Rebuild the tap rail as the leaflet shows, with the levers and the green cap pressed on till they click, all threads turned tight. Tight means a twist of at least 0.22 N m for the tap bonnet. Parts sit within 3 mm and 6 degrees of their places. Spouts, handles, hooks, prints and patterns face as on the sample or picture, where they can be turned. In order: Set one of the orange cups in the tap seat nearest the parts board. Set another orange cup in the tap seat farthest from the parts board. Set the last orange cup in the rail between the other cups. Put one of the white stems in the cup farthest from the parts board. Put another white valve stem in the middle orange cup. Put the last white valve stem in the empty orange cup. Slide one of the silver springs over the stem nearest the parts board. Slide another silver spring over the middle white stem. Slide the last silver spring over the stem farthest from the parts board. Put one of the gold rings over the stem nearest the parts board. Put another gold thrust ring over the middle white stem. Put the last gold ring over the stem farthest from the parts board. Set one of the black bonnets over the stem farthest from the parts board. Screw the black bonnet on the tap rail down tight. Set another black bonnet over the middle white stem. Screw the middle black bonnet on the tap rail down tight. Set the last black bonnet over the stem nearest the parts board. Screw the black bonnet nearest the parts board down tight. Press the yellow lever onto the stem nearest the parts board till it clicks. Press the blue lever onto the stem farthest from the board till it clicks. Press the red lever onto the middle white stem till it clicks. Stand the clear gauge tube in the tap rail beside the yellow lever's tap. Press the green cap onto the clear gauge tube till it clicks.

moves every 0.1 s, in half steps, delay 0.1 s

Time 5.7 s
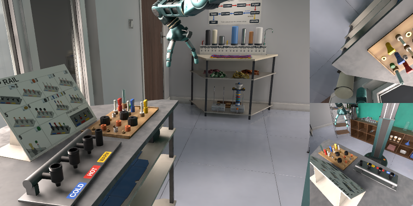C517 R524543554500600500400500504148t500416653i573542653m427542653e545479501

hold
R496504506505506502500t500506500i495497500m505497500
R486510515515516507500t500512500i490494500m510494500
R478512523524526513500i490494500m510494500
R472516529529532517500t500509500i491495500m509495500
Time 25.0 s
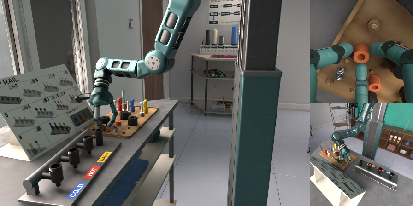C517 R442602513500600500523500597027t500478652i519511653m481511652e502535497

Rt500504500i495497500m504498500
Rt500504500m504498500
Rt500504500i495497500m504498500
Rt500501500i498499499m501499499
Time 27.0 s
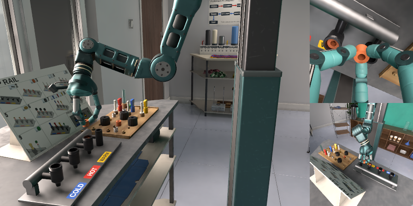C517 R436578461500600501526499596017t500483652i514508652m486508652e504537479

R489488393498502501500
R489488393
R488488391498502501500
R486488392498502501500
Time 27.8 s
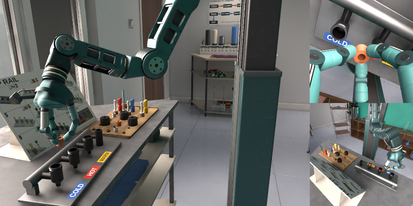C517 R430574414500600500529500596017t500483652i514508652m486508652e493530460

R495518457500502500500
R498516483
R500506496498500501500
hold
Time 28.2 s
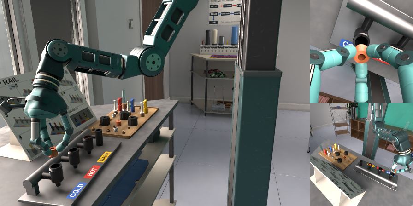C517 R430577408500600501530499595017t500483652i514508652m486508652e492529457

hold
R501510502498500501500
R501522502499500503500
R501528502
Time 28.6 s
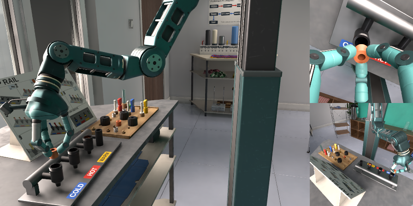C517 R430579408499600500530501595017t500483652i514508652m486508652e493529457

R503526501
R502522499
R500518500
R500514500
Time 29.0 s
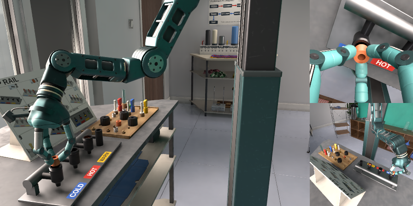C517 R430584408499600500530500596017t500483652i514508652m486508652e493530458

R500512500
R500508500
hold
hold
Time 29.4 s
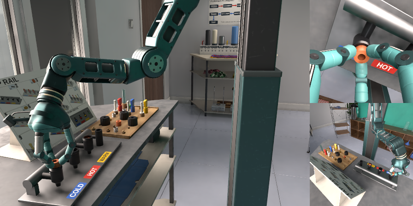C517 R430586408499600500530501595017t500483652i514508652m486508652e493530458

Rt500507497i490493494m509496496
Rt500502499i496498498m503498499
Rt500499500i501500500m499500500
Rt500499500i501501500
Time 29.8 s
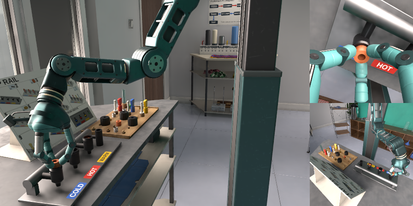C517 R430586408499600500530501595019t500482652i515509652m485509652e493530458

Rt500498500i501501500m499501500
Rt500498500i502501500m498501500
Rt500496500i503502500m497502500
Rt500497500
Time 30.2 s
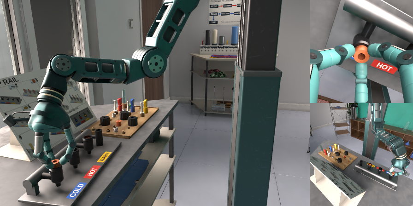C517 R430586408499600500530501595024t500480652i517510653m483510652e493530458

Ri503502500m497502500
Rt500499500
R501496502t500497501i503502500m497502501
R500478504500502500500i502501500
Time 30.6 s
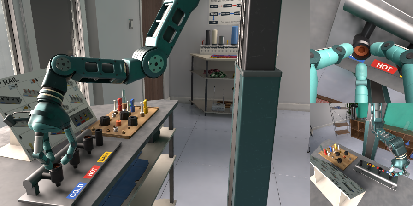C517 R430585408499600500530501596030t500477652i520512653m480512652e493530458

R502462512500504500500m498501500
R509462543500510500500t500499500
R518472577500514500500
R524490596499514498500
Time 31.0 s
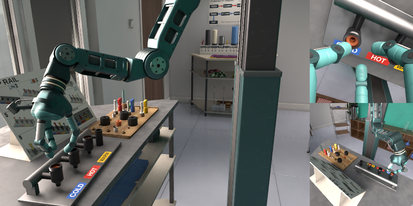C517 R432578417498600500536501593034t500475653i522513653m478513652e498533463

R525506602499514498500
R523512603502514499500
R523514603502516499500
R522514602502516499500
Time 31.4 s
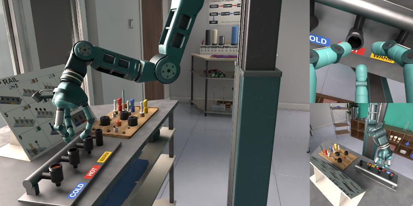C517 R437580440499600499546501589034t500475653i522513653m478513652e508538473

R525512602502514499500
R523512603502514499500
R523512603502516499500
R522512602502516499500
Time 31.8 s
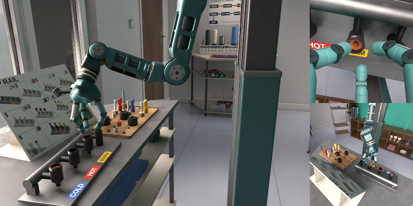C517 R442582463499600499556501583034t500475653i522513653m478513652e517541479

R524512601502514499500
R523514603500514500500
R523514603500516500500
R523512603502516499500
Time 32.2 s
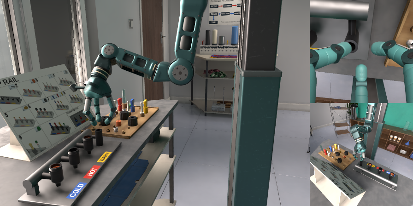C517 R448585486499600499566502575034t500475653i522513653m478513652e522541482

R523512603502514499500
R523512603502516499500
R522512602502516499500
R522512602502514499500
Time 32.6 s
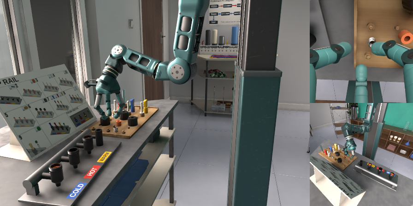C517 R453588508499600499574501567034t500475653i522513653m478513652e521541486

R523514594502514499500
R515522567502512499500
R508528537502508499500
R503520514
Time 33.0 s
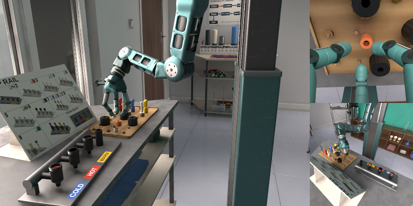C517 R456593524499600499580501561034t500475653i522513653m478513652e519540490

hold
R500500500502500499500
hold
R500502500
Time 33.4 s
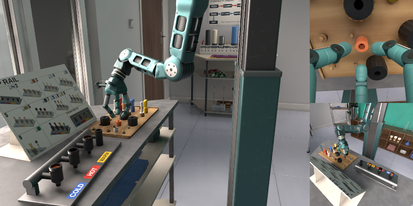C517 R456593524500600500580500560034t500475653i522513653m478513652e519540491

R500510500
R500518500
R500524500
R500528500
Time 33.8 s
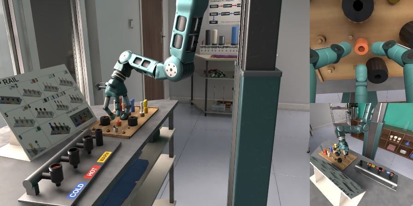C517 R456597524500600500580500560034t500475653i522513653m478513652e519540491

R500524500
R500516500
R500508500
hold
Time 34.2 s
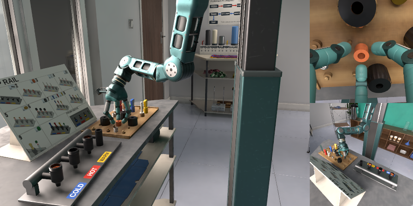C517 R456601524500600500580500560034t500475653i522513653m478513652e519540491

hold
Rt500503500i497498500m502499500
Rt500505500i495497500m504498500
Rt500505500
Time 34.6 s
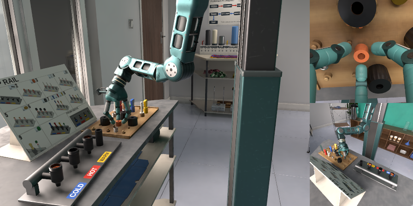C517 R456601524500600500580500560030t500477653i520511653m479512652e519540491

Rt500505500i495497500m504498500
Rt500505500i495497500m504498500
Rt500505500i495497500m504498500
Rt500505500i495497500m504498500
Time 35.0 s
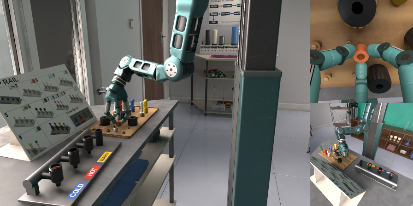C517 R456601524500600500580500560020t500482653i515509653m483510653e519540491

Rt500503499i496498498m503498499
Rt500506496i491495494m508495495
Rt500510494i486492491m513492492
R500498500t500511494i486492491m514492492
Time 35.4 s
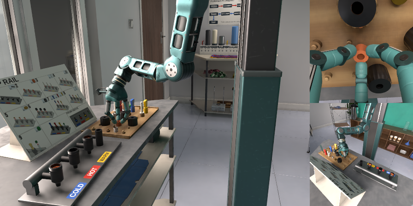C517 R456601524500600500580500560017t500483652i514508652m484509652e519540491

R501478497i487492493m512493494
R498454492
R493438470
R487432441500498500500
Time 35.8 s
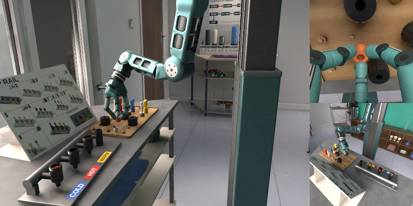C517 R456592521500600500580500560017t500483652i513508652m485509652e520541489

R481448417
R477468401499498498500
R475478393
R475482393498498501500
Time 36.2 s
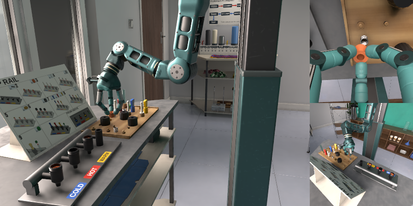C517 R451583501500600501579499562017t500483652i513508652m485509652e523541484

R476484395
R476484395498498501500
R475484393
R474484394
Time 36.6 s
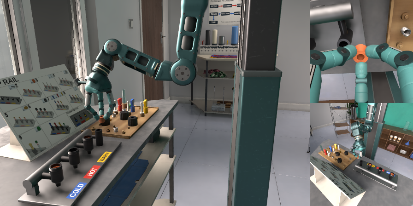C517 R446580477500600500578500563017t500483652i513508652m485509652e522541480

R474484396500498500500
R475482393
R475482393498498501500
R476484395
